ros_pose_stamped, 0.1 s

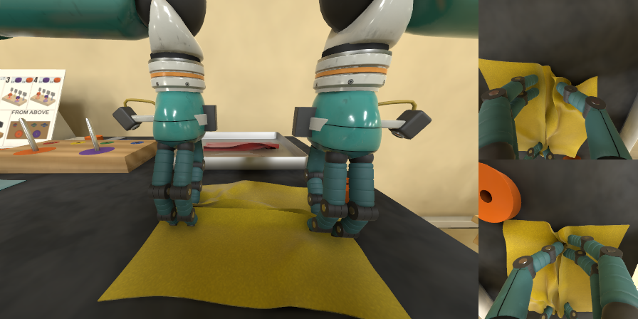R 365 -105 16, -1 1 -100, -100 4 1, 1, tips 0 -1 144, 12 22 145, -12 14 146. L 397 71 18, -1 0 -100, 100 -6 -1, 27, tips 0 6 146, 12 -39 146, -12 -38 146. Base. Head 0 20. Camera 192 0 154, 94 0 -34, 0 -100 0
right_pose: {position: {x: 0.3647, y: -0.1049, z: 0.0160}, orientation: {x: 0.693, y: -0.721, z: -0.007, w: 0.002}}
right_gripper: {position: 0.0015}
right_thumb: {thumb_x: 0.0000, thumb_y: -0.0006, thumb_z: 0.1440}
right_index: {index_x: 0.0115, index_y: 0.0218, index_z: 0.1452}
right_middle: {middle_x: -0.0115, middle_y: 0.0141, middle_z: 0.1457}
left_pose: {position: {x: 0.3975, y: 0.0708, z: 0.0176}, orientation: {x: -0.729, y: -0.685, z: 0.002, w: 0.003}}
left_gripper: {position: 0.0270}
left_thumb: {thumb_x: 0.0000, thumb_y: 0.0058, thumb_z: 0.1462}
left_index: {index_x: 0.0115, index_y: -0.0385, index_z: 0.1460}
left_middle: {middle_x: -0.0115, middle_y: -0.0381, middle_z: 0.1463}
base: {forward: 0.0000, left: 0.0000, turn_left: 0.000}
head: {pan: 0.001, tilt: 0.350}

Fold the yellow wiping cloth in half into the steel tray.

right_pose: {position: {x: 0.3658, y: -0.1050, z: 0.0130}, orientation: {x: 0.692, y: -0.722, z: -0.005, w: 0.001}}
right_gripper: {position: 0.0000}
right_thumb: {thumb_x: 0.0000, thumb_y: 0.0033, thumb_z: 0.1420}
right_index: {index_x: 0.0115, index_y: 0.0197, index_z: 0.1448}
right_middle: {middle_x: -0.0115, middle_y: 0.0080, middle_z: 0.1446}
left_pose: {position: {x: 0.3964, y: 0.0708, z: 0.0146}, orientation: {x: -0.729, y: -0.685, z: 0.005, w: 0.007}}
left_gripper: {position: 0.0190}
left_thumb: {thumb_x: 0.0000, thumb_y: -0.0002, thumb_z: 0.1432}
left_index: {index_x: 0.0115, index_y: -0.0335, index_z: 0.1460}
left_middle: {middle_x: -0.0115, middle_y: -0.0331, middle_z: 0.1463}
base: {forward: -0.0001, left: 0.0000, turn_left: 0.000}
